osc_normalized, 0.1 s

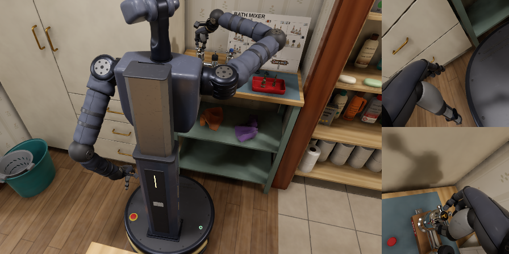R 570 -79 1009, -2 2 -100, 77 64 0, 20, tips 15 23 124, 15 71 125, 6 44 67, -10 41 60, -22 40 54. L 68 242 409, 0 0 -100, -100 0 0, 96, tips 15 12 123, 21 -106 124, 4 -106 125, -13 -107 122, -28 -104 102. Base. Camera -770 -228 1673, 72 10 -68, 16 -99 1

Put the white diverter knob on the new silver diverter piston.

[0.000, 0.000, 0.000, 0.000, 0.000, 0.000, 0.57, 0.000, 0.000, 0.000, 0.000, 0.000, 0.000, 0.000, -0.003, 0.011, 0.000, -0.004, 0.012, 0.004, -0.012, 0.010, 0.000, 0.000, 0.000, 0.000, 0.000, 0.000, -1.00, 0.000, 0.000, 0.000, 0.000, 0.000, 0.000, 0.000, 0.000, 0.000, 0.000, 0.000, 0.000, 0.000, 0.000, 0.000, 0.000, 0.000, 0.000]
